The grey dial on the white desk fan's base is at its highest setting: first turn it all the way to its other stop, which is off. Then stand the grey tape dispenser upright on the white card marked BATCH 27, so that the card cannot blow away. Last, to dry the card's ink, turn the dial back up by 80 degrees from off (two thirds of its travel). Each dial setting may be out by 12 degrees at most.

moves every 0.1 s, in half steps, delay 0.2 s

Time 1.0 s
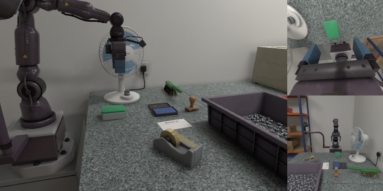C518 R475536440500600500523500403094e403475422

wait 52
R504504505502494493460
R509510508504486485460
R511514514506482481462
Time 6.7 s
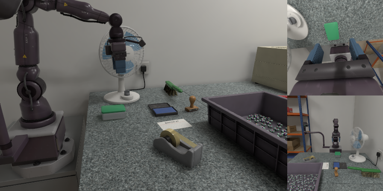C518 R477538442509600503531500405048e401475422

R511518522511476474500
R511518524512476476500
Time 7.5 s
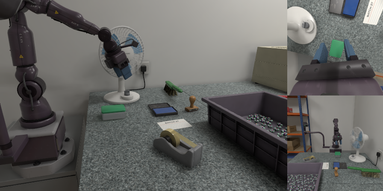C518 R481546453537588529562500421048e396474420

R494528542518476481500
R490528547520476483500
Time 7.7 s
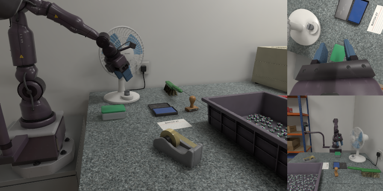C518 R480549457541582539569500427048e397474420

R487530552520476483500
R484534559521478484500
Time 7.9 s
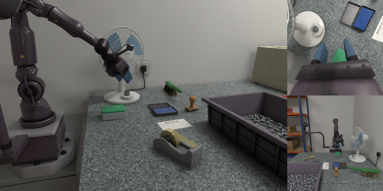C518 R480552462542576549575500434048e399474421

R480538563521478484500
R479534558518482487500
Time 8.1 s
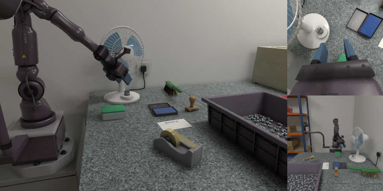C518 R478556468542570558581500441048e403475423

R482526549513486490500
R489516528508492494500
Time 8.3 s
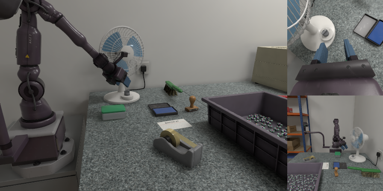C518 R475561477540561568586500449048e408476426

hold
hold
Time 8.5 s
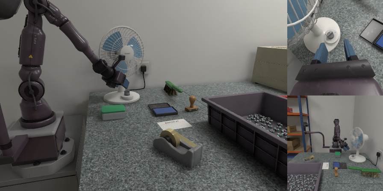C518 R474563480540558571587500452048e411476428

R500498500
hold
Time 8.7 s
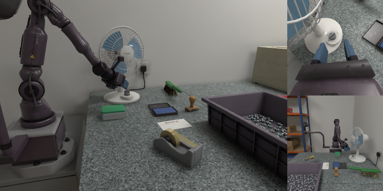C518 R474564481540558571588500452048e411477428

hold
hold
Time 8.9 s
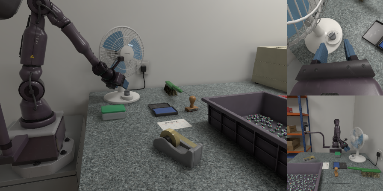C518 R474563481540558571588500452048e411476428

hold
hold
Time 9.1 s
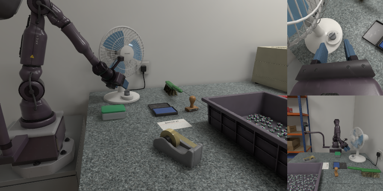C518 R474563481540558571588500452048e411476428

hold
hold
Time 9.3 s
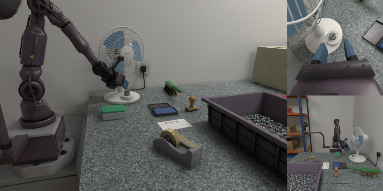C518 R474563481540558571588500452048e411476428

hold
hold
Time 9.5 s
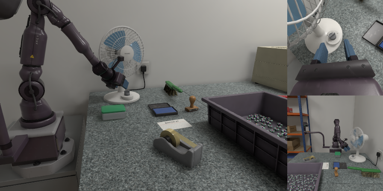C518 R474563481540558571588500452048e411476428

hold
hold
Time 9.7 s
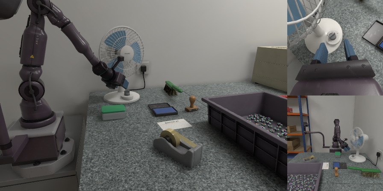C518 R474563481540558571588500452048e411476428

hold
hold
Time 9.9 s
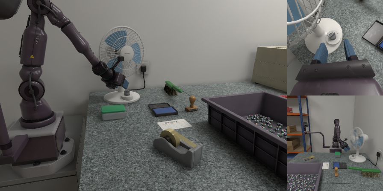C518 R474563481540558571588500452048e411476428

hold
hold
